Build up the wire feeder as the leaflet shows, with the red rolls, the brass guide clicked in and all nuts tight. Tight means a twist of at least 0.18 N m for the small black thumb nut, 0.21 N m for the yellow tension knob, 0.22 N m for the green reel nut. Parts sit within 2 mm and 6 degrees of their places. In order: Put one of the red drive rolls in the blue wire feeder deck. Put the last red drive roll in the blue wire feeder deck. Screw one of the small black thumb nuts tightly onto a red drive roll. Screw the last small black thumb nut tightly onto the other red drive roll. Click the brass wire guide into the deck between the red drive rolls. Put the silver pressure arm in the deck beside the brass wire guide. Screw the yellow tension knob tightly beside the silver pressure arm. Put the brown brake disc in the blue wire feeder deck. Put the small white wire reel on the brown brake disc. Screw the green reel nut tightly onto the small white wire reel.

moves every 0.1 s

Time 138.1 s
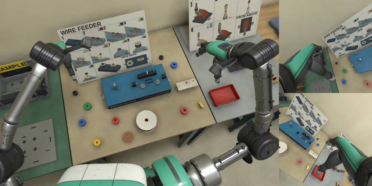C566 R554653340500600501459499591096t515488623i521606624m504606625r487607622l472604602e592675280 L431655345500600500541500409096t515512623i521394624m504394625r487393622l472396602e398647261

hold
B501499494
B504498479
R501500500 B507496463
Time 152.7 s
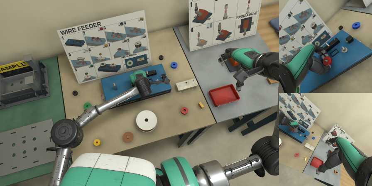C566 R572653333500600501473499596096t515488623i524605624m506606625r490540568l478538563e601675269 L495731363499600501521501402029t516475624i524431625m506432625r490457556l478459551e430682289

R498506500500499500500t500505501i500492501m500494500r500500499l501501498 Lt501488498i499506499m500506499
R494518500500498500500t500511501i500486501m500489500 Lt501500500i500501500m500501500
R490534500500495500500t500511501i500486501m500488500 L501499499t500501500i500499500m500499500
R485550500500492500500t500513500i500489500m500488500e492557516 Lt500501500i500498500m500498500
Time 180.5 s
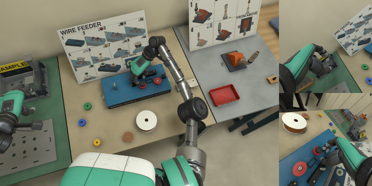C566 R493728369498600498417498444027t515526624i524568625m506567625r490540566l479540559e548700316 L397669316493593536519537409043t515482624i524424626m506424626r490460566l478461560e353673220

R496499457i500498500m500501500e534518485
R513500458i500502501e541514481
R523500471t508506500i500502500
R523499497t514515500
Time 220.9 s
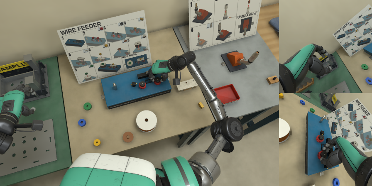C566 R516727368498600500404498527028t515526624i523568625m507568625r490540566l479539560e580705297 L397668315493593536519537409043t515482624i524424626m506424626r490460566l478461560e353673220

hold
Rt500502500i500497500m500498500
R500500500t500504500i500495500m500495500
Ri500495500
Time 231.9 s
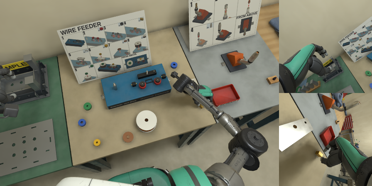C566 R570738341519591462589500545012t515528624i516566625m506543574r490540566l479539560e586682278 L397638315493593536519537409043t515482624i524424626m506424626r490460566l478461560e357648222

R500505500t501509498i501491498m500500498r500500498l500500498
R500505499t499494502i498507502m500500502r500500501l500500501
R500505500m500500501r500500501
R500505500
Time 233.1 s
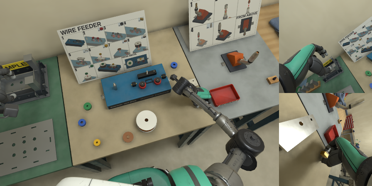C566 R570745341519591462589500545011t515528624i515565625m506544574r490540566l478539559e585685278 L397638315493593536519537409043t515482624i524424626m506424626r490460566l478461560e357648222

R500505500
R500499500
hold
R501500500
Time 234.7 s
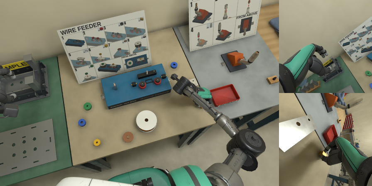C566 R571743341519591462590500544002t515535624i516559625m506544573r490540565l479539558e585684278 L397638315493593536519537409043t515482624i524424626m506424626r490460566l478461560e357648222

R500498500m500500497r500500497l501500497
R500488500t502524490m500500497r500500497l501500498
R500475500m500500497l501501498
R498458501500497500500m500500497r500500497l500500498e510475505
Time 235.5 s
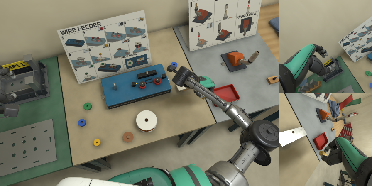C566 R565716343525591467579500561001t515536624i516558625m507544566r491540558l479540553e590666282 L397638315493593536519537409043t515482624i524424626m506424626r490460566l478461560e357648222

R451470521500470500500m500500497r499501499l500501499e485496518
R445485523500468500500e480503520
R444494523500468500500e480505519
R445498522500468500500m500501499r500501499l500501499
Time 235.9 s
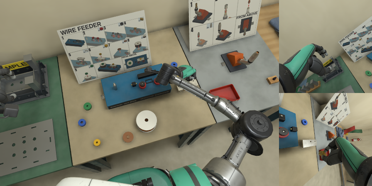C566 R546708352536591479550500587001t515536624i516558625m507544564r490541557l479540552e583666290 L397638315493593536519537409043t515482624i524424626m506424626r490460566l478461560e357648222

R445500523500468500500
R443503523500468501500
R443506524501469501500i505476489r500501499
R446518522501472501500
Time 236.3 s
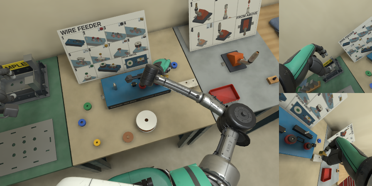C566 R520708363543590499500501600001t515536624i516558625m507545563r490542556l478541551e573669296 L397638315493593536519537409043t515482624i524424626m506424626r490460566l478461560e357649222

R453530520501476501500
R468536514500484501500e485511504
R484536507500492501500e491509501
R495525502501497501500
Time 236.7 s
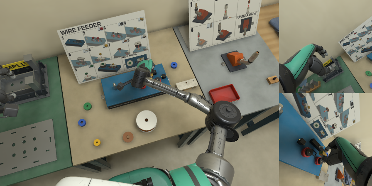C566 R505722370542590509476501597001t515536624i516558625m507545563r490543556l478541551e565673299 L397638315493593536519537409043t515482624i524424626m506424626r490460566l478461560e357648222

R499513500
R500505499
R500502500
hold
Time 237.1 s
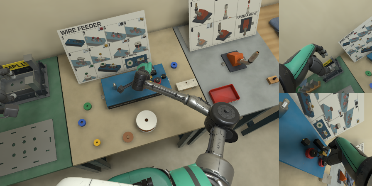C566 R505725370541591510475500597001t515536624i516558625m507545563r490543556l478541551e565675299 L397638315493593536519537409043t515482624i524424626m506424626r490460566l478461560e357648222

hold
hold
R501500499501500501500
R500502498504499502500
R500504498506498502500
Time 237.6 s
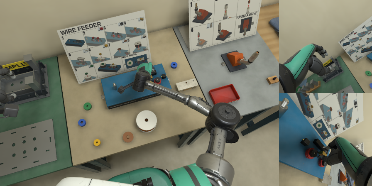C566 R505726370540591513474497597001t515536624i516558625m507545563r490543556l478541551e566675298 L397638315493593536519537409043t515482624i524424626m506424626r490460566l478461560e357648222

R501505498506498502500
R500505498505498502500
R500505498
R500505499
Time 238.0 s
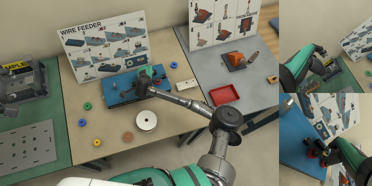C566 R505728370537591520472490596001t515536624i516558625m507545563r490543556l478541551e569676296 L397638315493593536519537409043t515482624i524424626m506424626r490460566l478461560e357648222

R500505500
R500505500
R500505500
R500505500
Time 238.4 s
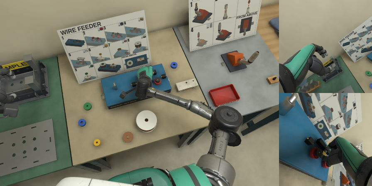C566 R505730370537591520472490596001t515536624i516558625m507545563r490543556l478541551e568677296 L397638315493593536519537409043t515482624i524424626m506424626r490460566l478461560e357648222

R501506500
R501508500
R500508500
R501508500
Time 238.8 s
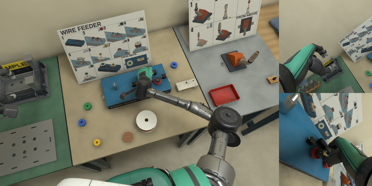C566 R505731370537591520472490596001t514536624i516559625m507545563r490543556l478541551e568678296 L397638315493593536519537409043t515482624i524424626m506424626r490460566l478461560e357648222

R500500501500500500500
R501500501499500500500t505523491
hold
hold
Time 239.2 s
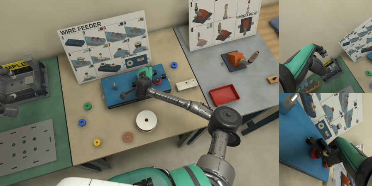C566 R505731370537591520472490596001t515536624i516558625m507545563r490543556l478541551e568678296 L397638315493593536519537409043t515482624i524424626m506424626r490460566l478461560e357648222

R500501500
hold
hold
R501500500
hold
R500499500
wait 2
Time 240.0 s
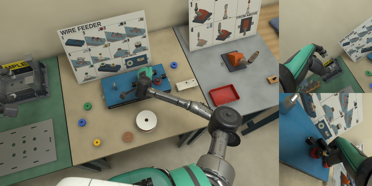C566 R505731370537591520472491596001t515536624i516559625m507545563r490543556l478541551e568678296 L397638315493593536519537409043t515482624i524424626m506424626r490460566l478461560e357648222

R500500500t502515495i503483494
R500501500t501504499i501496499
Rt500499500i500501500
R501499500t500499500i500501500
R501491500t500498500i499502500
R500481500t500498500
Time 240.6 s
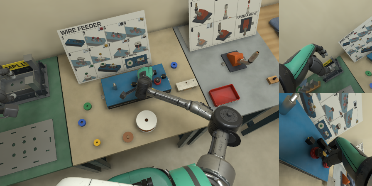C566 R505730370537591520472491596005t515534624i516561626m507545563r490543556l478541551e568677296 L397638315493593536519537409043t515482624i524424626m506424626r490460566l478461560e357648222

R500477500t500498499i499502499
R500480500t500498500m500498503r500500503l500500502
R500489500i500501500m500499503r500499504l500499503
R500496500t500498501m500499507r500498507l501498506
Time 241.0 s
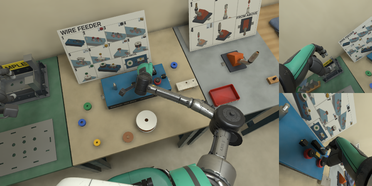C566 R505722370537591520472490596007t515531624i515563625m507544565r490542558l478541553e569675296 L397638315493593536519537409043t515482624i524424626m506424626r490460566l478461560e357648222

hold
Rr500500504l500500503
Rm499500502r500500502l500500502
Rm499500502r500500502l500500502
Rm500499503
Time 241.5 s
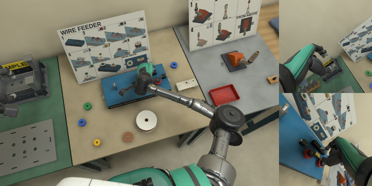C566 R505722370537591520472490596009t514530624i515563626m506543571r490541564l478539558e569675296 L397638315493593536519537409043t515482624i524424626m506424626r490460566l478461560e357648222

Rt500496501i500506501m500500506
Rt500483502i501519502m499501521
Rt500469501i503531501m498528545r500500501
Rt501465498i507532498m499552546
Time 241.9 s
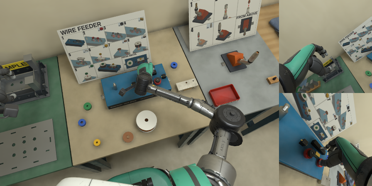C566 R505722369537591520472491596042t514508627i517575628m505554608r490541566l478539559e569675296 L397638315493593536519537409043t515482624i524424626m506424626r490460566l478461560e357648222

Rt501473496i505529497m500560529
Rm501533508
Ri504529496m502518500
Ri505532494
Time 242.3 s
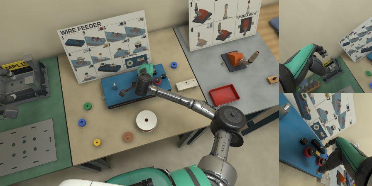C566 R506722368537591520473491596088t515488623i519580628m506603626r490541566l478539559e569675296 L397638314493593537518537409043t515482624i524424626m506424626r490460566l478461560e357648222

Ri505537492
R501500505500499501500t500509502i505522497m500496500
R509494506499499502500t500511502i504515497m500489500
R522488507498500504500i503513497m500488500
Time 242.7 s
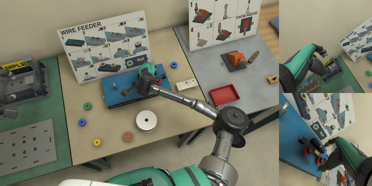C566 R508720369535592519472491595082t515496624i523588627m506599625r490541566l478539559e571674295 L397638314493593536519537409043t515482624i524424626m506424626r490460566l478461560e357648221

R546487506495500509500t500506500i501509498m500489500
R564493501492500513500t500504500i500498500m500495500e550476466
R574497498491500516500t500504500i500496500m500496500e550472459
R574503498491500518500t500504500
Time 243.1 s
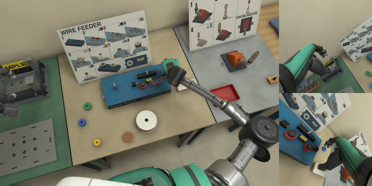C566 R533718369517598509473496596074t515502625i524590626m507591625r490541566l478539559e589665284 L397638315493593536519537409043t515482624i524424626m506424626r490460566l478461560e357648221

R569517499491500517500t500514500i500493500m500493499r500500498l501500499
R558530501492500514500t500502500i500499500m500498500r500499500l500500501
R538537501495501509500i500501500m500501500
R520535500498501504500r500500501
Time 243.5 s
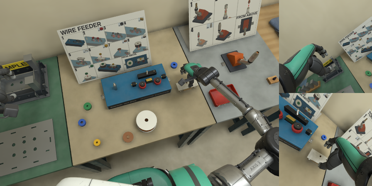C566 R554730369500600500474500596068t515506625i524588625m507589625r490540566l478539560e597661273 L397638315493593536519537409043t515482624i524424626m506424626r490460566l478461560e357648221

R507523499t500497500i500502500
R501511499
R500503499500500500500
R500501500
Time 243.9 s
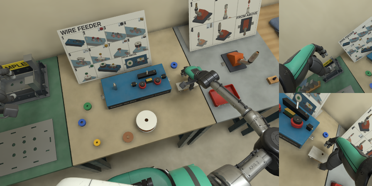C566 R555735369500600500474500596071t515504625i524590626m507590625r490540566l478539560e597662273 L397638315493593536519537409043t515482624i524424626m506424626r490460566l478461560e357648221

R500500500
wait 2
R500500500m500499500
R501503499t500504500i500496500m500495500
R501506498501501500500
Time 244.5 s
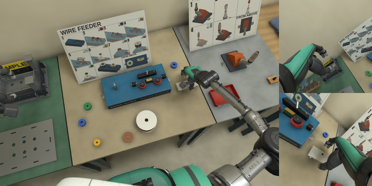C566 R555735369500600500474500596069t515504625i524589626m507588625r490540566l478539560e597663273 L397638315493593536519537409043t515482624i524424626m506424626r490460566l478461560e357648221

R501509498i500496500m500495500
R501511498t500504500i500495500m500495500
R501510499t500504500i500495500m500495500
R500507500i500495500m500495500
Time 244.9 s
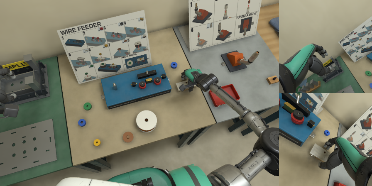C566 R555740368500600501475499597058t515509625i524582626m506582625r490540566l478539560e597664273 L397638315493593536519537409043t515482624i524424626m506424626r490460566l478461560e357648221

Rt500504500i500495500m500495500
R500501500t500504500i500495500m500495500
Rt500504500i500495500m500495500
Rt500504500i500495500m500495500
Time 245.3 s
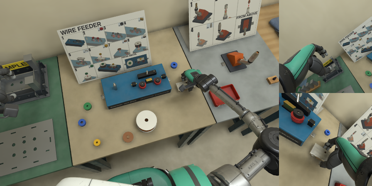C566 R555741368500600501475499597047t515514625i524577626m506575625r490540566l478539560e597664273 L397638315493593536519537409043t515482624i524424626m506424626r490460566l478461560e357648221

Rt500504500i500495500m500495500
Rt500504500i500495500m500500499
Rt499500500i500494500m500501500
Rt500507499i500497499m500496499l501500499
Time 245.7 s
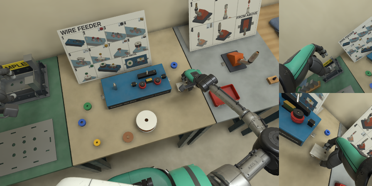C566 R555741368500600501475499597042t515516625i524572626m506574625r490540566l478539560e597664273 L397638315493593536519537409043t515482624i524424626m506424626r490460566l478461560e357648221

Rt501521496i499491498m499489498r500500497l501500498
R500498499t503534490i498485495m499483494l501500497
R500489499t504536489i498483495m499483494r500500497
R499477500t504536489i498481495m500482494r500500497l500500497
